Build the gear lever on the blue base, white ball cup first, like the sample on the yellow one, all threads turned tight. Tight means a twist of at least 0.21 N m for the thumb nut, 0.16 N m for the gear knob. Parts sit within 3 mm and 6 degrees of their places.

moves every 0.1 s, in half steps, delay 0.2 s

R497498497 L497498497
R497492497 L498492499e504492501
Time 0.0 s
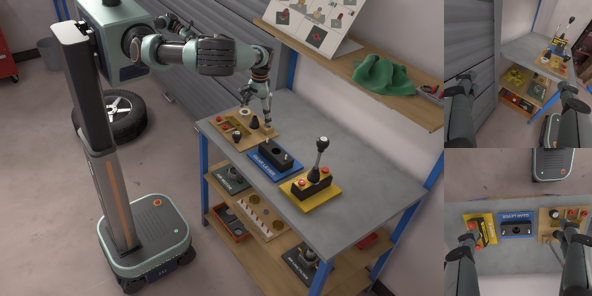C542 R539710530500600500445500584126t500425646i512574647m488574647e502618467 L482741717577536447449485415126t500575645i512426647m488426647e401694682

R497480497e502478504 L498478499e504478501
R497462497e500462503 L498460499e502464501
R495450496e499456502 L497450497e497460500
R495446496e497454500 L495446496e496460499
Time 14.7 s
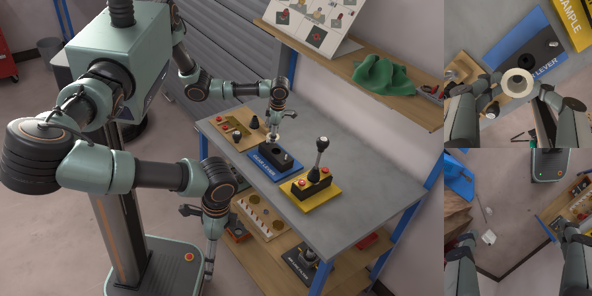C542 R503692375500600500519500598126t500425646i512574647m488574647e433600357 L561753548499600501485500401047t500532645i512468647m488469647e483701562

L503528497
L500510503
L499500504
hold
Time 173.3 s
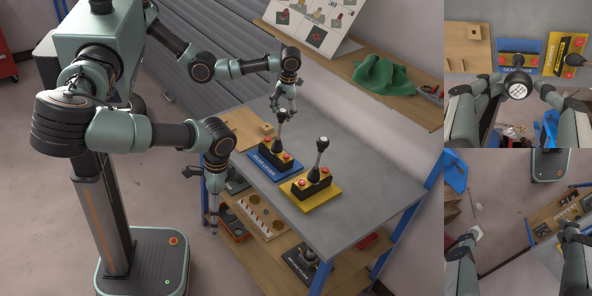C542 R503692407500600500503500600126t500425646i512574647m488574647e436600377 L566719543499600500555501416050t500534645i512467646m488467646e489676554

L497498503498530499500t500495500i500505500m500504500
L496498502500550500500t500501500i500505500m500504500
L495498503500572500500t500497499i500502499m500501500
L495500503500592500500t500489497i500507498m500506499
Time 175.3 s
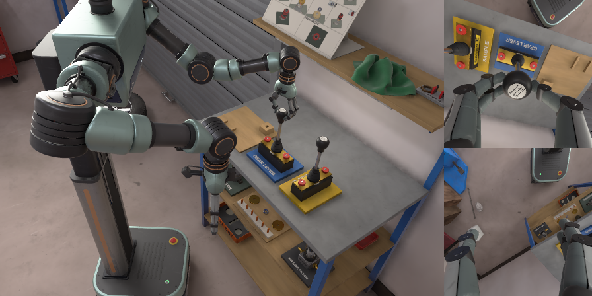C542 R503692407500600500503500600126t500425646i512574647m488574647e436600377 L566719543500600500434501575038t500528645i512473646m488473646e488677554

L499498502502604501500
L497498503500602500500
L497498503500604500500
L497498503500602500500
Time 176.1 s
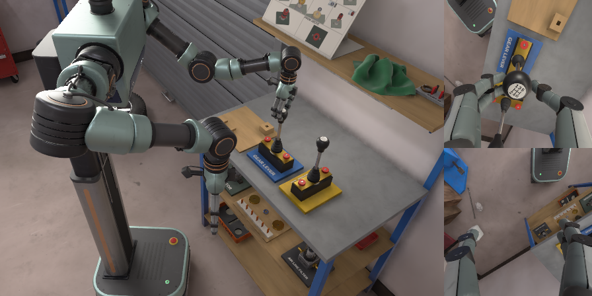C542 R503692407500600500503500600126t500425646i512574647m488574647e436600377 L566719543499600499569501573038t500528645i512473646m488473646e489676555

hold
hold
L497498503501486498500
L497498503501472498500
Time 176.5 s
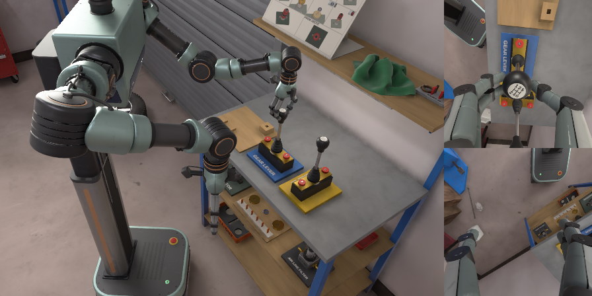C542 R503692407500600500503500600126t500425646i512574647m488574647e436600377 L567719543499600500581501558038t500527645i512472646m488473646e489676554

L497498503500480500500
hold
hold
L496496502t500486496i500512497m500511497
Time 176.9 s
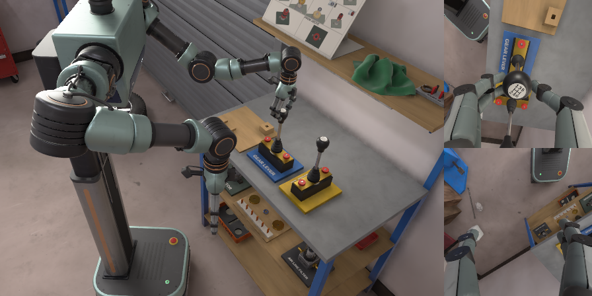C542 R503692407500600500503500600126t500425646i512574647m488574647e436600377 L567719543499600500573501568038t500528645i512473646m488473646e489676554

Lt500495499i500504499m500504499
L497494503t500501500i500499500m500499500
L497490503t500502500i500498500m500498500
L497466503t500503500i500497500m500497500
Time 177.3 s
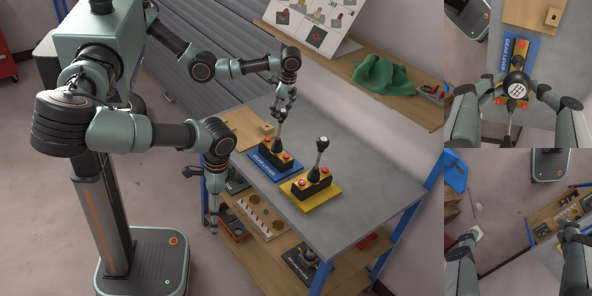C542 R503692407500600500503500600126t500425646i512574647m488574647e436600377 L566719543499600500573501568038t500528645i512473646m488473646e489676554

L495442503498500496500t500504500i500496500m500496500
L484442510496500486500t500512500i500488500m500488500
L472456518493498476500t500517500i500483500m500482500
L464468525491498467500t500515500i500485500
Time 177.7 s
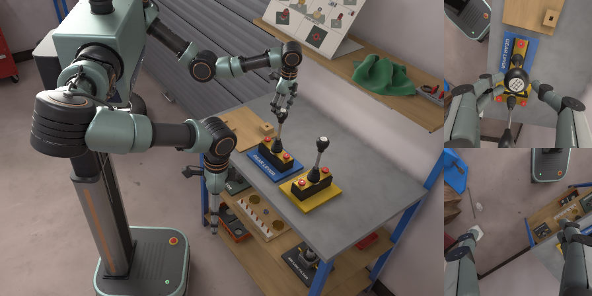C542 R503692407500600500503500600126t500425646i512574647m488574647e436600377 L567713543500600500573500568045t500531645i512470647m488470646e490675554

L460482527489500460500
L459494528488500454500
L460504530489500450500
L460512530489498447500
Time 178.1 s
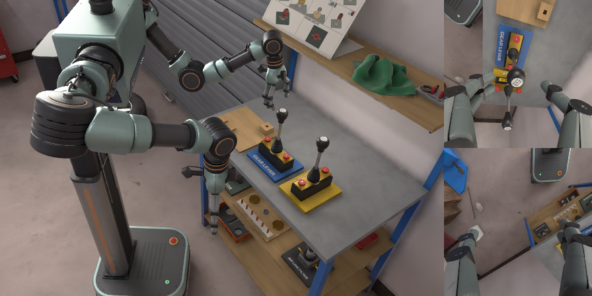C542 R503692407500600500503500600126t500425646i512574647m488574647e436600377 L562706546519598494571490569075t500547645i512455647m488454647e477688555

L457518530489498444500
L453520532492500444500
L446526538493500448500
L440528541494500457500
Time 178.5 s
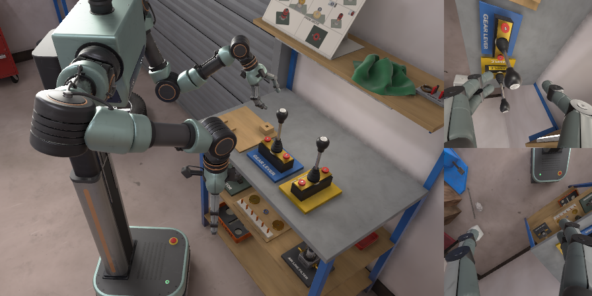C542 R503692407500600500503500600126t500425646i512574647m488574647e436600377 L553708553558580486562468572079t500549645i512453647m488452646e452703560

L444526540497500475500
L456520531
L480510518
L495504506
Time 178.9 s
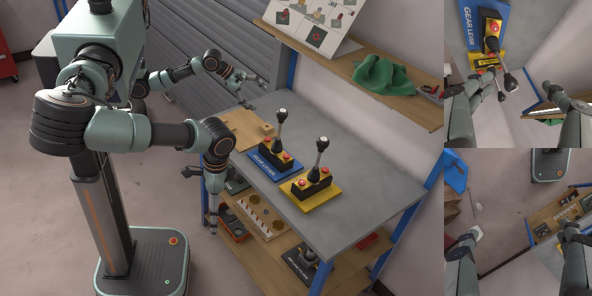C542 R502692407500600500503500600126t500425646i512574647m488574647e437600377 L542713560579559484550453573079t500549645i512453647m488452646e422707574

hold
hold
hold
hold
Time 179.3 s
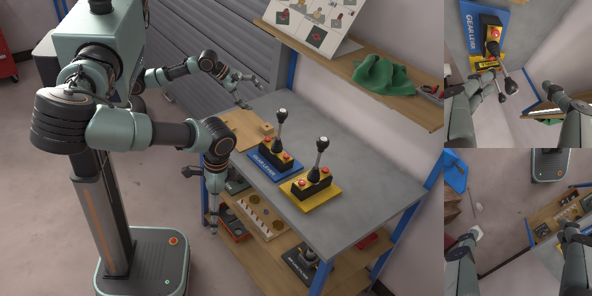C542 R503692407500600500503500600126t500425646i512574647m488574647e437599377 L540715562579559484550453573079t500549645i512453647m488452646e419706578

hold
hold
hold
hold
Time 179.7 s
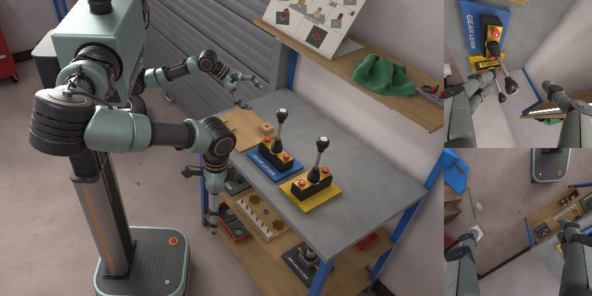C542 R502692407500600500503500600126t500425646i512574647m488574647e437600377 L540714562579559484550453573079t500549645i512453647m488452646e419706578

hold
hold
hold
hold
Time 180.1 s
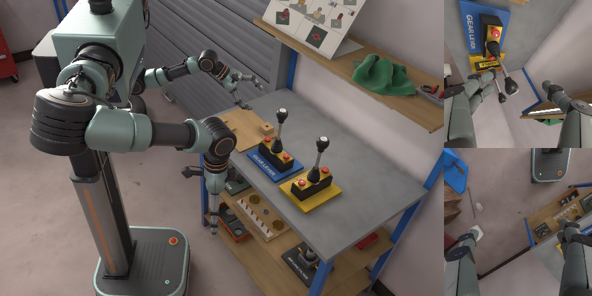C542 R503692407500600500503500600126t500425646i512574647m488574647e437600377 L540714562579559484550453573079t500549645i512453647m488452646e419706578

hold
hold
hold
hold
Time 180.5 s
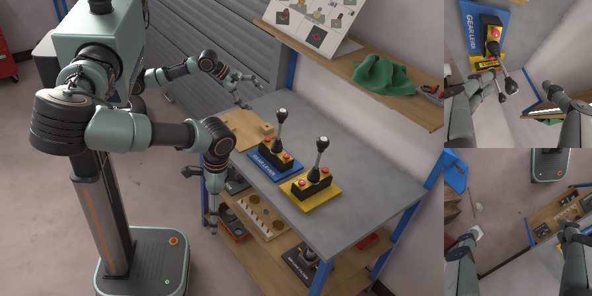C542 R502692407500600500503500600126t500425646i512574647m488574647e437600377 L540714562579559484550453573079t500549645i512453647m488452646e419706578

done
